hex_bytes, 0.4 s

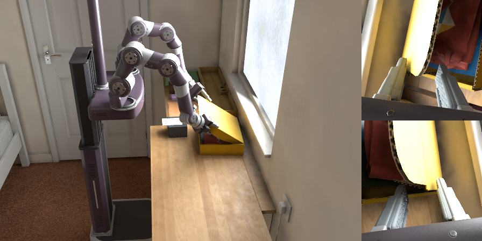R 166 1041 1654, 59 61 53, 70 -71 5, 44. L 149 1035 1920, 66 59 -46, -69 73 -4, 45. Base. Camera 1209, 0 51 86, 100 0 0

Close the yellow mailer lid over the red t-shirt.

7EC72682F73E80E79D8757E18DA8358B57FD873862800800800
